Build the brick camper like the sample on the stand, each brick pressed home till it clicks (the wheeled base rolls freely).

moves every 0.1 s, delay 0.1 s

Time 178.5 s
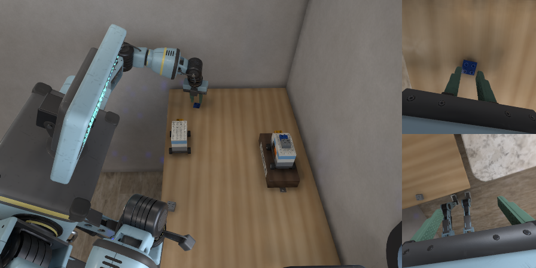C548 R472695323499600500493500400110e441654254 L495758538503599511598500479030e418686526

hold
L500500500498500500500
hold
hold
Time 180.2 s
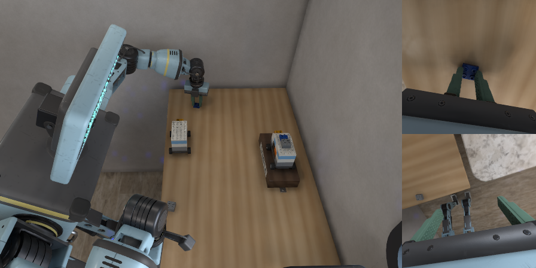C548 R472695323499600500493500400110e441654254 L495764538500600500598500480025e422688525

L493457480500496500500
L489456466500495501500
L485462453499495501500
L483469445499495501500
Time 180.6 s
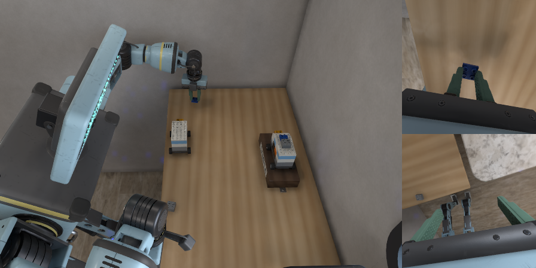C548 R472695323499600500493500400110e441654254 L492748530500600501599500485025e415683527

L482474442500494501500
L481480441500494501500
L481484440499495501500
L482490442499494500500
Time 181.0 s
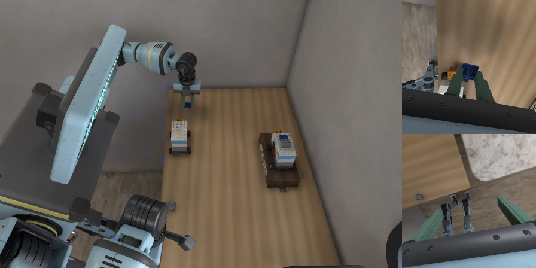C548 R472695323499600500493500400110e441654254 L485736505500600501600500493025e411680527

L484495446500494500500
L487503459500496501500
L492508474499497501500
L496507487
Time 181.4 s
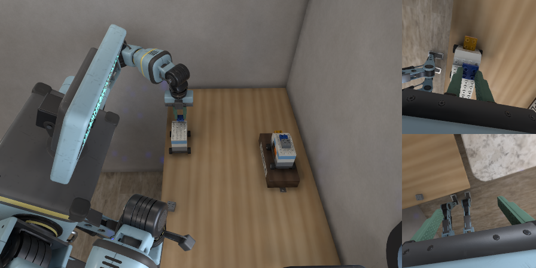C548 R472695323499600500493500400110e441654254 L478734483500600501600500501025e415682527

L499503496499499500500
hold
L500500500
hold
L500504500
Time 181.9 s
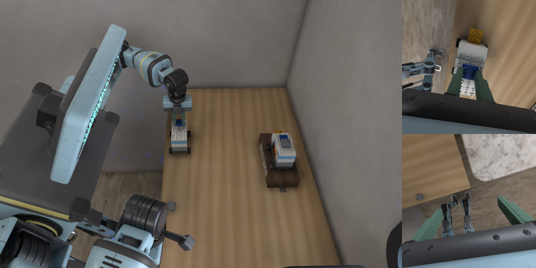C548 R472695323499600500493500400110e441654254 L477735479500600500600500503025e416682527

L500507500
L500507500
L501506500
L500507500
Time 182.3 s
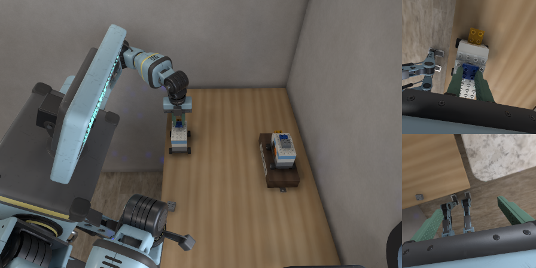C548 R472695323499600500493500400110e441654254 L477738479500600500600500503025e416682527

L500508500
L500511500500500501500
L499511500
L499512500
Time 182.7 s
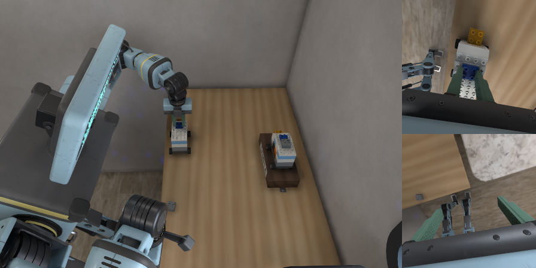C548 R472695323500600500493500400110e441654254 L477739479500600500600500503025e416683527

hold
hold
L500506501
L500501501500500501513
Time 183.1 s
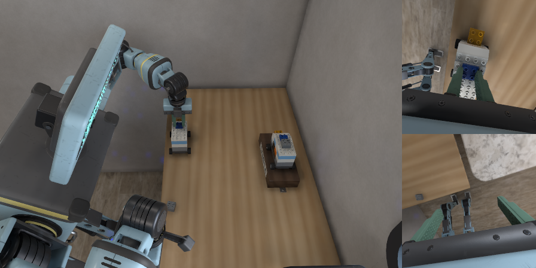C548 R472695323500600500493500400110e441654254 L477739479500600500600500503025e416683527

L500500501
L500500500500500500500
hold
L500499500
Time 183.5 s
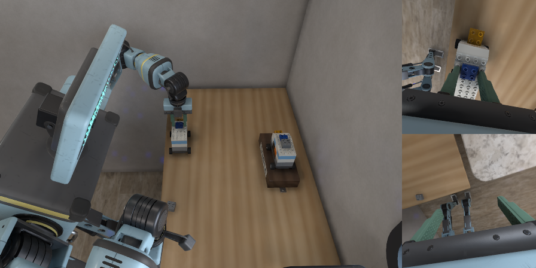C548 R472695323499600500493500400110e441654254 L477739479500600500600500503038e416683527

L500494500
L500489497
L499489478500502500500
L497492457500504500500
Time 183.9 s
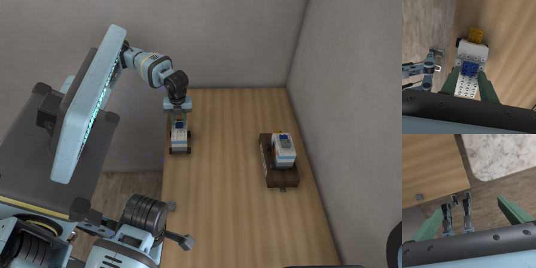C548 R472695323500600500493500400110e441654254 L477736478500600500600500503038e416683526

L497499443501505500500
L497506438501505500505e557523479
L496510436500505500500e559524472
L496512436500505500500e559525465
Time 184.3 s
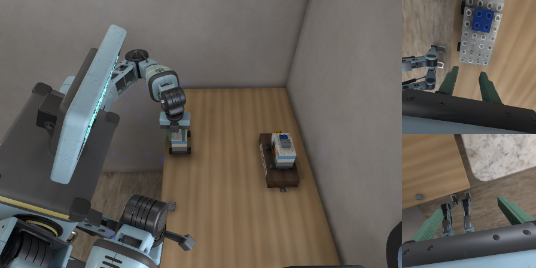C548 R472695323499600500493500400110e441654254 L476737453500600501600500495043e435691521

L496515436500505500500e558525456
L496516436500505500505
L496517436499505500500e548515447
L496519438499505500500e541510445
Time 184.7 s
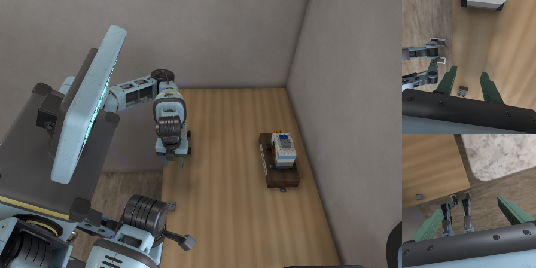C548 R472695323499600500493500400110e441654254 L474743424500600501599500488048e461701502

L497521443500505500500e533513446
L497523449500505500500e523517450
L498522463499504500500
L499518478499503500500
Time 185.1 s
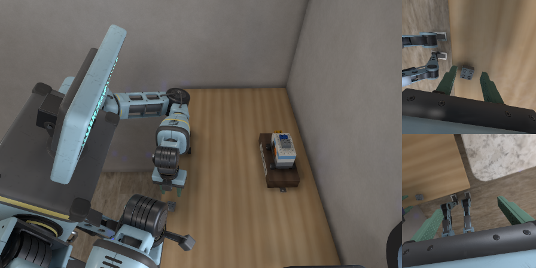C548 R472695323499600500493500400110e441654254 L472752401500600501598500481048e476707479

L499511490
hold
hold
hold
L499507500
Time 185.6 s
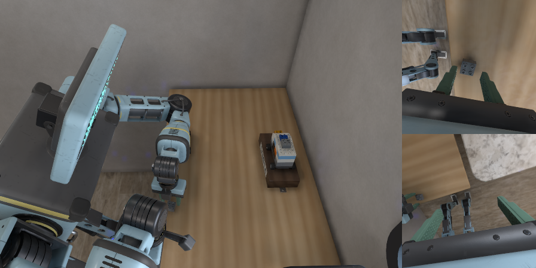C548 R472695323499600500493500400110e441653254 L472756397500600500598500479048e477711473

L499514499500501500500
L499518499
L499517500
L499511500
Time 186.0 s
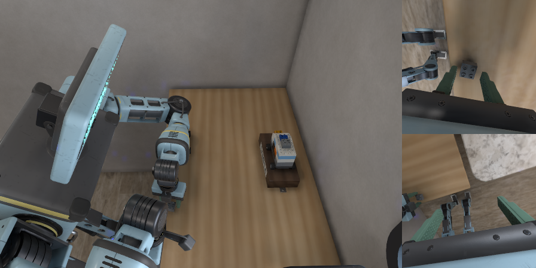C548 R472695323499600500493500400110e441654254 L472761396500600500598500478048e476713473

L500506500500500500460
L500502500500500500460
L500501500500500500460
hold
